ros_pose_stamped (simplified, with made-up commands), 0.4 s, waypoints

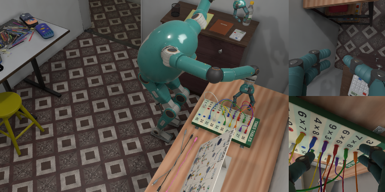R 592 -224 856, 7 -55 -83, 90 39 -19, 79, tips 0 -49 146, 12 48 147, -12 48 147. L 367 402 1078, 46 -21 -86, -89 -6 -46, 22, tips 0 20 145, 12 -19 146, -12 -19 147. Base. Camera 627 -1576 2193, -33 61 -72, 88 48 0
right_pose: {position: {x: 0.5924, y: -0.2235, z: 0.8557}, orientation: {x: 0.505, y: 0.812, z: -0.227, w: 0.182}}
right_gripper: {position: 0.0795}
right_thumb: {thumb_x: 0.0000, thumb_y: -0.0489, thumb_z: 0.1458}
right_index: {index_x: 0.0115, index_y: 0.0477, index_z: 0.1469}
right_middle: {middle_x: -0.0115, middle_y: 0.0477, middle_z: 0.1470}
left_pose: {position: {x: 0.3665, y: 0.4022, z: 1.0777}, orientation: {x: -0.684, y: 0.682, z: -0.245, w: 0.089}}
left_gripper: {position: 0.0221}
left_thumb: {thumb_x: 0.0000, thumb_y: 0.0202, thumb_z: 0.1453}
left_index: {index_x: 0.0115, index_y: -0.0189, index_z: 0.1463}
left_middle: {middle_x: -0.0115, middle_y: -0.0190, middle_z: 0.1467}
base: {forward: 0.0000, left: 0.0000, turn_left: 0.000}

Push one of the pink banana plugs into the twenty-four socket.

right_pose: {position: {x: 0.5917, y: -0.2163, z: 0.8614}, orientation: {x: 0.507, y: 0.814, z: -0.223, w: 0.177}}
right_gripper: {position: 0.0804}
right_thumb: {thumb_x: 0.0000, thumb_y: -0.0493, thumb_z: 0.1458}
right_index: {index_x: 0.0115, index_y: 0.0482, index_z: 0.1468}
right_middle: {middle_x: -0.0115, middle_y: 0.0482, middle_z: 0.1469}
left_pose: {position: {x: 0.3666, y: 0.4025, z: 1.0774}, orientation: {x: -0.684, y: 0.682, z: -0.245, w: 0.089}}
left_gripper: {position: 0.0218}
left_thumb: {thumb_x: 0.0000, thumb_y: 0.0200, thumb_z: 0.1459}
left_index: {index_x: 0.0115, index_y: -0.0183, index_z: 0.1465}
left_middle: {middle_x: -0.0115, middle_y: -0.0194, middle_z: 0.1468}
base: {forward: 0.0002, left: 0.0000, turn_left: 0.000}
